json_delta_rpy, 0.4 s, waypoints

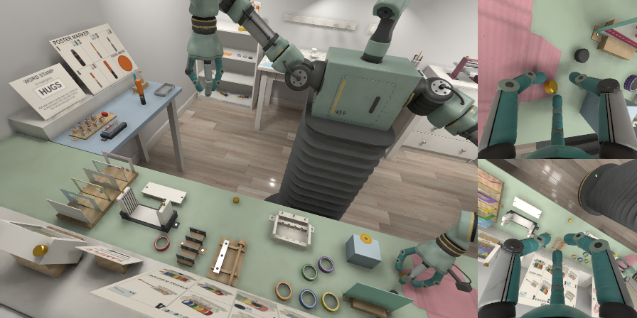R 322 -467 440, 0 0 -100, 0 100 0, 26, tips 0 -21 147, 18 10 146, -18 10 146. L 483 254 30, 27 -25 -93, 68 -63 37, 44, tips 0 30 147, 26 -15 146, -26 -15 146. Base. Camera 893 -221 742, -71 -16 -68, -28 96 6

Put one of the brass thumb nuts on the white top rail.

{"right": {"position": {"x": 0.6, "y": -0.4, "z": -0.3}, "rotation": {"roll": 0.0, "pitch": 0.1, "yaw": 0.0}, "thumb": {"thumb_x": 0.0, "thumb_y": 0.2, "thumb_z": -0.8}, "index": {"index_x": 0.3, "index_y": 0.1, "index_z": 0.1}, "middle": {"middle_x": -0.4, "middle_y": 0.1, "middle_z": 0.1}}, "left": {"position": {"x": 0.1, "y": -0.7, "z": -10.0}, "rotation": {"roll": -0.4, "pitch": -0.3, "yaw": 0.0}, "thumb": {"thumb_x": 0.0, "thumb_y": 0.1, "thumb_z": 0.0}, "index": {"index_x": 0.7, "index_y": -0.8, "index_z": 0.8}, "middle": {"middle_x": 0.5, "middle_y": 0.4, "middle_z": 0.3}}, "base": {"forward": 0.1, "left": 0.1, "turn_left": 0.0}}
